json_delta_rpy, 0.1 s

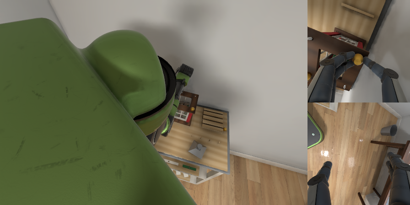R 339 -316 111, 40 -15 -90, 85 -31 43, 126, tips 0 -75 146, 12 74 147, -12 74 147. L 485 621 211, -2 -5 -100, 42 91 -5, 17, tips 0 17 145, 12 -17 147, -12 -16 146. Base. Head 68 55. Camera 61 69 998, 22 54 -82, 93 -38 0

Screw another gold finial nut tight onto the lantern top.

{"left": {"position": {"x": -0.5, "y": 0.1, "z": 0.1}, "rotation": {"roll": 0.1, "pitch": 0.1, "yaw": 12.3}, "grip": 0.15, "thumb": {"thumb_x": 0.0, "thumb_y": 2.1, "thumb_z": 0.1}, "index": {"index_x": 0.0, "index_y": -2.1, "index_z": 0.0}, "middle": {"middle_x": 0.0, "middle_y": -1.6, "middle_z": 0.1}}}
